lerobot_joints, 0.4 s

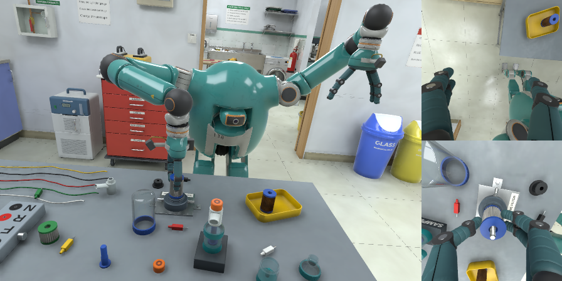R joints 120 66 -90 94 102 -81 -139, 552 -195 88, 1 0 -100, -98 -20 -1, 33, tips 0 -25 144, 12 24 146, -12 27 146. L joints 34 134 16 99 -44 101 -62, 376 357 337, 0 0 -100, 0 -100 0, 126, tips 0 75 145, 12 -74 147, -12 -74 147. Torso joints 384. Base. Camera 1200 -143 500, -92 6 -39, 2 100 8
{"right_j1.pos": 120.5, "right_j2.pos": 66.0, "right_j3.pos": -89.7, "right_j4.pos": 94.3, "right_j5.pos": 102.4, "right_j6.pos": -81.2, "right_j7.pos": -138.8, "right_grip.pos": 26, "right_thumb_x.pos": 0.0, "right_thumb_y.pos": -25.3, "right_thumb_z.pos": 144.3, "right_index_x.pos": 11.5, "right_index_y.pos": 23.7, "right_index_z.pos": 145.8, "right_middle_x.pos": -11.5, "right_middle_y.pos": 26.7, "right_middle_z.pos": 146.3, "left_j1.pos": 34.4, "left_j2.pos": 133.8, "left_j3.pos": 15.8, "left_j4.pos": 99.5, "left_j5.pos": -43.7, "left_j6.pos": 101.4, "left_j7.pos": -62.3, "left_grip.pos": 100, "left_thumb_x.pos": 0.0, "left_thumb_y.pos": 75.1, "left_thumb_z.pos": 145.4, "left_index_x.pos": 11.5, "left_index_y.pos": -74.1, "left_index_z.pos": 146.5, "left_middle_x.pos": -11.5, "left_middle_y.pos": -74.1, "left_middle_z.pos": 146.5, "t1.pos": 383.6, "forward.pos": 0.0, "left.pos": 0.0, "turn_left.pos": 0.0}

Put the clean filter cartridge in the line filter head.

{"right_j1.pos": 124.7, "right_j2.pos": 67.2, "right_j3.pos": -89.0, "right_j4.pos": 93.5, "right_j5.pos": 105.7, "right_j6.pos": -85.1, "right_j7.pos": -138.6, "right_grip.pos": 41, "right_thumb_x.pos": 0.0, "right_thumb_y.pos": -34.9, "right_thumb_z.pos": 145.3, "right_index_x.pos": 11.5, "right_index_y.pos": 34.4, "right_index_z.pos": 145.8, "right_middle_x.pos": -11.5, "right_middle_y.pos": 34.4, "right_middle_z.pos": 146.2, "left_j1.pos": 34.5, "left_j2.pos": 133.8, "left_j3.pos": 15.7, "left_j4.pos": 99.5, "left_j5.pos": -43.7, "left_j6.pos": 101.5, "left_j7.pos": -62.3, "left_grip.pos": 100, "left_thumb_x.pos": 0.0, "left_thumb_y.pos": 75.1, "left_thumb_z.pos": 145.4, "left_index_x.pos": 11.5, "left_index_y.pos": -74.1, "left_index_z.pos": 146.5, "left_middle_x.pos": -11.5, "left_middle_y.pos": -74.1, "left_middle_z.pos": 146.5, "t1.pos": 383.5, "forward.pos": 0.0, "left.pos": 0.0, "turn_left.pos": 0.0}
